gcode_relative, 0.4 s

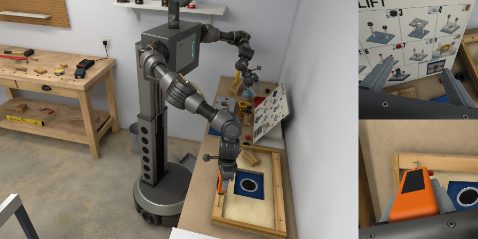R 602 -474 195, 1 -1 -100, -53 85 -2, 42. L 508 300 263, 70 -10 -71, -14 -99 0, 80. Base. Camera 825 -1256 1064, -41 71 -56, 86 51 2

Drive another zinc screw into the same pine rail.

T1 G91 G1 X-0.2 Y10.9 Z47.0 A0.1 B-0.1 C0.5 S31.7
T2 G91 G1 X0.2 Y-0.3 Z0.0
